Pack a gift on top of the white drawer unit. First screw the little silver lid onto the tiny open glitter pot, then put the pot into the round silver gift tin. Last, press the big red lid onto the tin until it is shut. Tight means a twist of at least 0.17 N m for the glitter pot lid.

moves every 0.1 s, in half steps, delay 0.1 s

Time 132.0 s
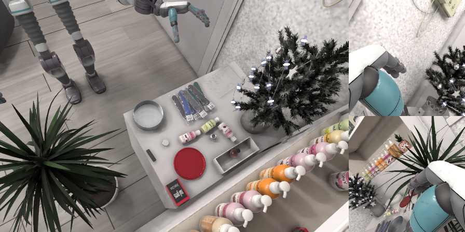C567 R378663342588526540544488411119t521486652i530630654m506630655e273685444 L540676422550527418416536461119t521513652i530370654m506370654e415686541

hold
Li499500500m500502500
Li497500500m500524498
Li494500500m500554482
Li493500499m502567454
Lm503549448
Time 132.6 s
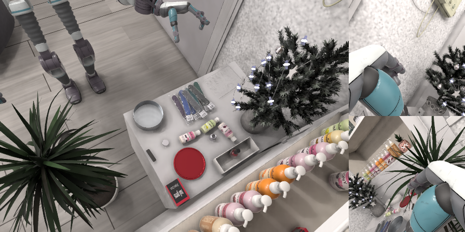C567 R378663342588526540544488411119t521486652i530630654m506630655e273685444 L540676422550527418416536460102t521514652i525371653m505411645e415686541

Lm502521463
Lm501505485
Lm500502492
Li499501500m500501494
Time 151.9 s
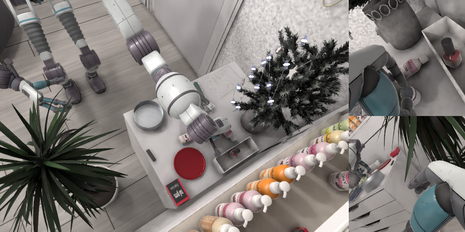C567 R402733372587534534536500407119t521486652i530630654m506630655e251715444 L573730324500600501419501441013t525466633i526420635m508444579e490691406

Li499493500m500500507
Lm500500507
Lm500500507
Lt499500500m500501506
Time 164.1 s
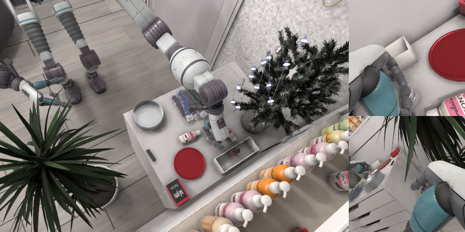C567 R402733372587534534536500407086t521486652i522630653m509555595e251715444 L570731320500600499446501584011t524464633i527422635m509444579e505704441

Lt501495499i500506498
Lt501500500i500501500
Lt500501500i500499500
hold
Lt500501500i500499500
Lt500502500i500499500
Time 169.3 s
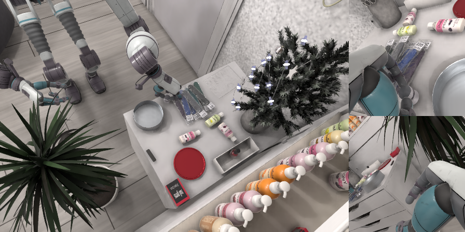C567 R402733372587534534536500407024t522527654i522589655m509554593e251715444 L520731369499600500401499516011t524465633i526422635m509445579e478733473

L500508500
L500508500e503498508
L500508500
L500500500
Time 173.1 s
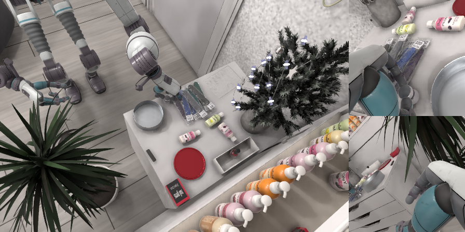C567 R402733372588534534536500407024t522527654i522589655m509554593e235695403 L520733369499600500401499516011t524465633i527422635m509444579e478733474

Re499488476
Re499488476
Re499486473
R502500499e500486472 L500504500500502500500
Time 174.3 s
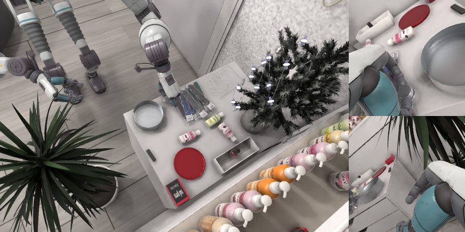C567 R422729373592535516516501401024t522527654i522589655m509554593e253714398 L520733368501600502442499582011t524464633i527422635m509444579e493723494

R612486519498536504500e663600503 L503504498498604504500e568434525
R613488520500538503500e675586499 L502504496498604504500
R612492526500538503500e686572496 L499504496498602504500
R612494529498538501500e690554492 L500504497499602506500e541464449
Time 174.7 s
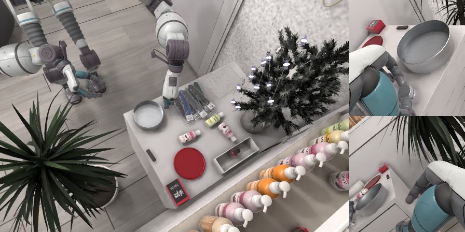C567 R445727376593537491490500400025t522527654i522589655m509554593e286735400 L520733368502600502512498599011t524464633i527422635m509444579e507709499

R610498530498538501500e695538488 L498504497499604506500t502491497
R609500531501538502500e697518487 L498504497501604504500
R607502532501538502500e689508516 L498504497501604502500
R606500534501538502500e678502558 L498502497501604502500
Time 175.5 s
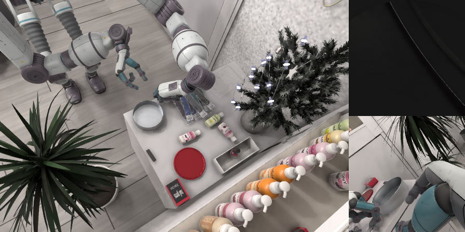C567 R489726387574536443439500421025t522527654i522589655m509554593e364741406 L519733367500600499600500497011t525464633i527422635m509444579e519696467

R567514478502512503500e587454462 L498502501502542499500e522460473
R549514469e551468467 L500502500502518499500
R534514468e524484481
R524510476503498500500e511492491
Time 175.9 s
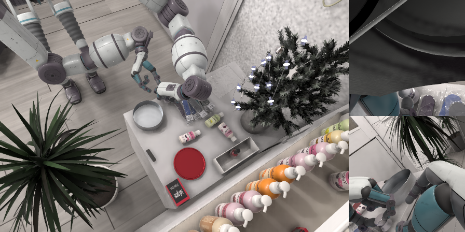C567 R504728383566536434430499429025t522527654i522589655m509554593e385731400 L519733367501600499593499464011t525465633i527422635m509444579e522689460

R514506486
hold
hold
hold
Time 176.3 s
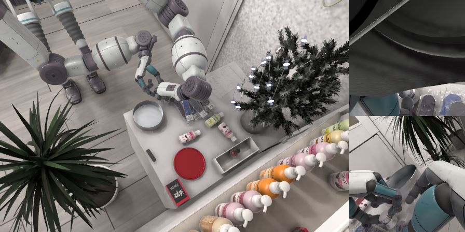C567 R507730380566537435430500428025t522527654i522589655m509554593e387730399 L519733367500600500593499464011t525465633i527422635m509444579e522689460

R509504493e507494489
R519508485e515486480
R524508481e523480474
R524508481e521482481
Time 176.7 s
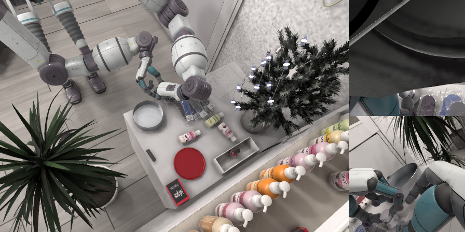C567 R509731379567537435430500428025t522527654i522589655m509554593e388728397 L519733367501600500593499464011t525465633i527422635m509444579e522689460

R520506484e515488490
R516504488
R508502494
hold
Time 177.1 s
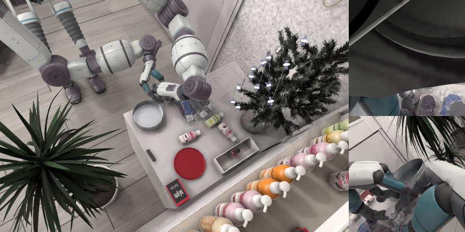C567 R513732375567537435430500428025t522527654i522589655m509554593e392726394 L519733367501600500593499464011t525465633i527422635m509444579e522689460

hold
hold
R500502500
R500504500
R500508500
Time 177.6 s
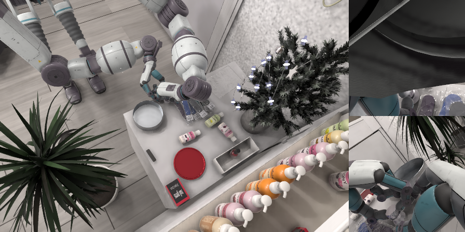C567 R513732375567537435430500428025t522527654i522589655m509554593e392726394 L519733367500600500593499464011t525465633i527422635m509444579e522689460

R500508500
R501508502
R500498500 L500500500
Rt498499499
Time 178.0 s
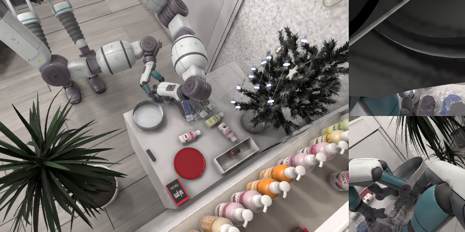C567 R513733375567537435430500428024t523527654i522589655m509554593e391726395 L519733367501600500593499464011t525465633i527422635m509444579e522689460

R502498499t498499499
hold
hold
hold
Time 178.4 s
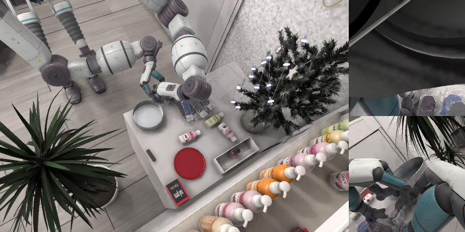C567 R514733375567537435430500428025t522527653i522589655m509554593e392726395 L519733367500600500593499464011t525465633i527422635m509444579e522689460

R506498495503500498500t500502500i500498500e507494492 Lt500494497i501506498
R514496489505500496500i500497500m500500499e512488486 Lt499496498i500504499
R519498482t500506499i500494499m500500496e516486488
R521500481t500508499i501491499e515486493 Lt500497499
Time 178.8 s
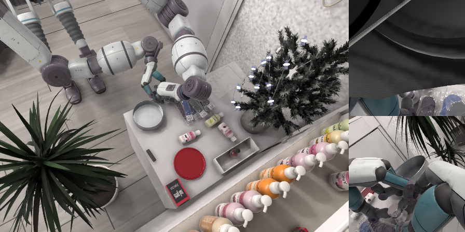C567 R515732374567537436430502428023t522528653i522588655m509554593e393725393 L519733367500600500593499464011t525464633i526422635m509444579e522689460

R519500485t500508499i501492499m500500496e515486490
R516500488t501506499i501494499m500500496e514486486
Rt500495501i499506501m500500503e508492488
Rt500493502i499509502m500499504 Lt500495498i501505498
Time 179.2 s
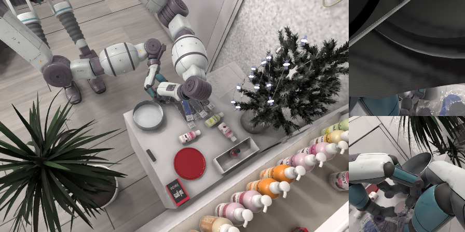C567 R519732371567537436430503428011t522536652i523580653m509554587e396722391 L519733367500600500593500464011t525465633i526422635m509444579e522689460

Rt499492502i498510502m500499505 Lt500494498i501506498
Rt500500501i500501501m500501503 Lt500493497i501507497
Rt500506500i501493500 Lt500492497i501508497
Rt500508499i501491499 Lt501491496i502509496
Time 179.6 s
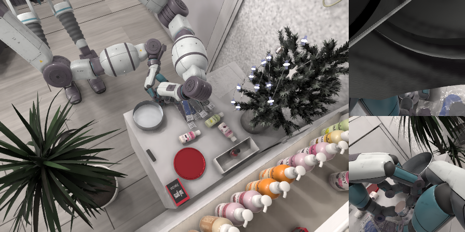C567 R519732371567537436430503428022t521529654i522589656m509553592e396721391 L519733367500600500593500464011t524465633i526422635m509444579e522689460

Rt500506500i501491499 Lt501490496
Rt500504500i501492500
Rt500498500i501494500
Rt500501499i500498499
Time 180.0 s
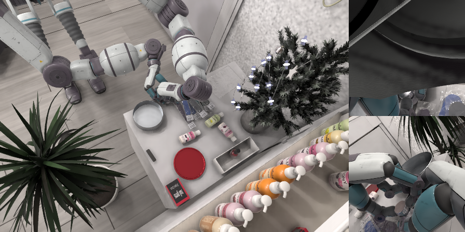C567 R519732370567537436430503428012t522536654i523581655m509554593e396722391 L519733367500600500593500464011t524464633i527422635m509444579e522689460

Rt500505499i501495498m500500499
Rt500510498i501493498m500499496
Rt500510498i501491498
Rm500500496
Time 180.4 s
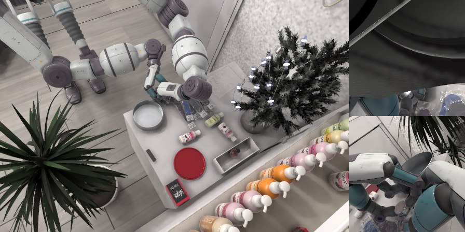C567 R519732370568537436431503428010t521537653i523579655m509554591e396722391 L519733367500600500593500464011t524464633i527422635m509444579e522689460

Rt501509498i501491498m500500496
Rm500500496
Rm500500496
hold
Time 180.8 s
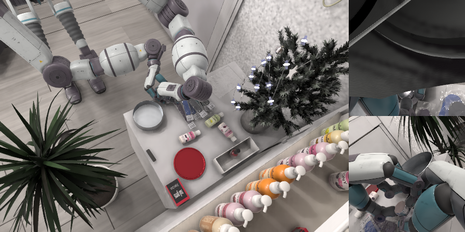C567 R519732370568537436431503428009t521537653i523578655m509554586e396722391 L519733367500600500593500464011t524464633i527422635m509444579e522689460

Rt501512497i502488497m500500496 Lt502489496i501511495
R502500499t502521493i503479493m500500496 Lt502484494i502515493
R500502500t503529490i505472489 Lt503484493i503516492
Rt503530489i505472489m500501497 Lt503482493i503517492
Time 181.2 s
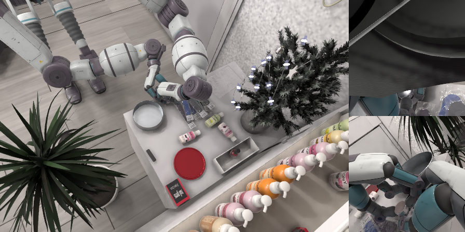C567 R519732370568537437431503428008t522537653i523578655m509555582e396722390 L519733367500600500593500464010t524464633i526423635m509444579e522689460

Ri505472489
Rm500501498
hold
hold
Lt502491497i502509497e504492502
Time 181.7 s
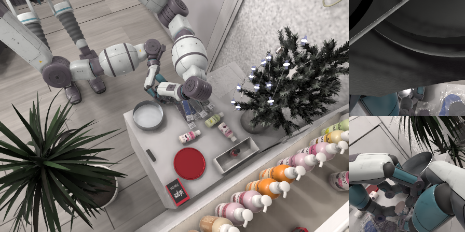C567 R519732370568537437431503428008t522538653i524577654m509556579e396722390 L519733367500600500593500463010t524464633i526423635m509444579e522689460

L499500498t500500499i500501500
L502496499t500501500i500499500e511482504
L500494500e514480504
Lt500501499i500499499e511486504
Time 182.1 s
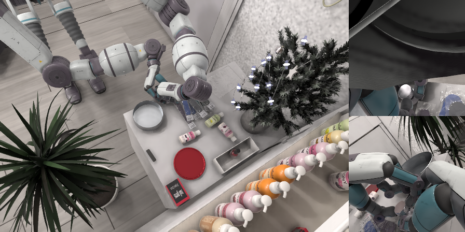C567 R519733370568537437431503428008t522538653i524577654m509556579e396722390 L519733367500600500593500464012t524466633i526421636m509444579e523687460

L500496500t500501499
Lt500504499i499496499
Lt501498500i500502499m500502514
L499498498t501490497i501509496m500502511
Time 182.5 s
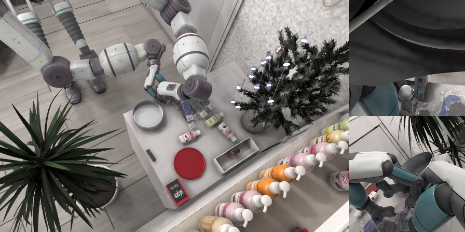C567 R519732370568537436431503428008t522538653i524577654m509556579e396722390 L519732367500600500593500464016t524468633i526420635m509444579e525685461

Lt502482495i503516494m500500505
Lt502482493i503517492m500500496
hold
Lm500500496
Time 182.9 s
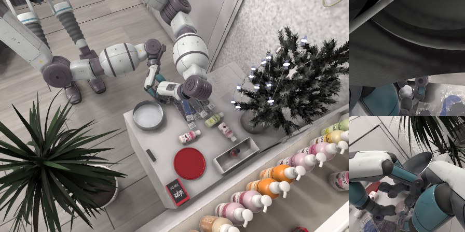C567 R519733370567537436431503428008t522538653i524577654m509556579e396722391 L519732367500600500593500464010t524464633i527422635m509446586e525685461

Lm500500496
Lm500500496
hold
Lm500499498
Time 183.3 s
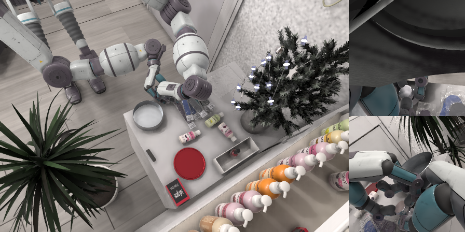C567 R519733370568538436431503428008t522538653i524577654m509556579e396722391 L519732367500600500593500464009t524464633i527422635m509446581e525685461

L500500500500504500500e503492498
L499502498500510500500e508484494
L499502498500516500500m500499499e511474491
L500502500500520500500e514470489
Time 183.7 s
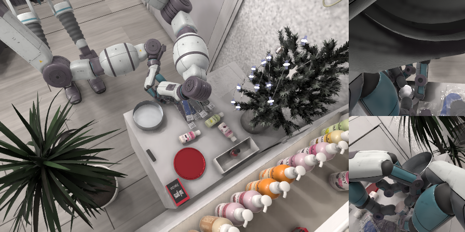C567 R519733370567537436431503428008t522538653i524577654m509556579e396722391 L519732367500600499591500459010t525464632i526422635m509445580e525684460

L500500500500522500500e514466489
L500502500502522499500e514464486
L500502500502522499500e513464487
L500500500500522500500e512466486
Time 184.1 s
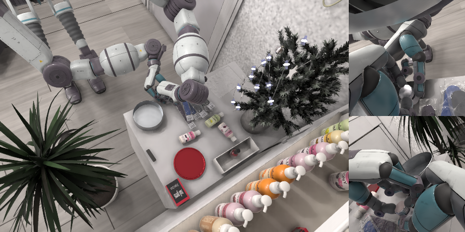C567 R519733370567537436430503428008t522538653i524577654m509556579e396721391 L519732367501600500584499445010t525464632i526422635m509444579e528677458

L500500500500522500500e512466486
L500500500500522500500e512464486
L500502500500522500500e510464484
L500502500500522500500e509464485
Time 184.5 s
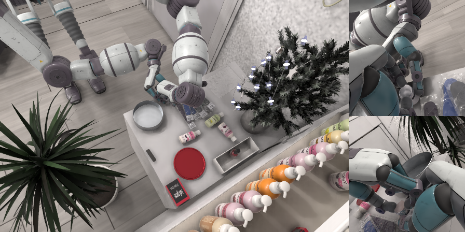C567 R519733370567538436430503428008t522538653i524577654m509556579e396722391 L519732367500600499574499433010t525464632i526422635m509444579e531670455

L500500500500522500500e508466484
L500502500500522500500e508466484
L499502498500522500500e506466482
L499500498500522500500e506464482
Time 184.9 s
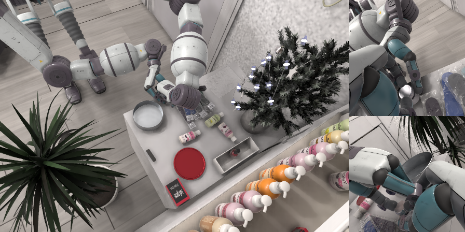C567 R519733370567537436430503428008t522538653i524577654m509556579e396721391 L519732368500600499562499422010t525464632i526422635m509444579e533662452

L499500498500524500500e505464483
L500502500500522500500e504466482
L499502498500518500500e502474483
L499502498500514500500
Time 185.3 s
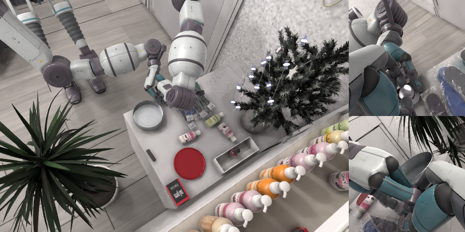C567 R519733370567537436430503428008t522538653i524577654m509556579e396721391 L519732368500600499549499413010t525464632i526422635m509444579e534655449

Le501488492
hold
hold
hold
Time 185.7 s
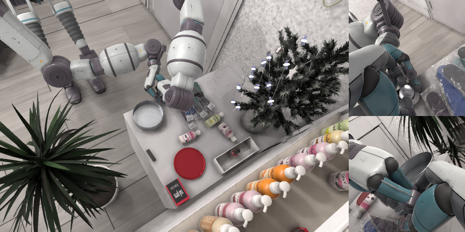C567 R519733370567538436430503428008t522538653i524577654m509556579e396721391 L519732368500600499545499411010t525464632i526422635m509444579e534652448

L500500497t500492497i501509496
L500498497500496500500t500499500i500501500e502486496
L500498497500480500500t500501500i500499500e504478499
L500498497500458500500
L502500499500430500500t500501499i500500499e509504534
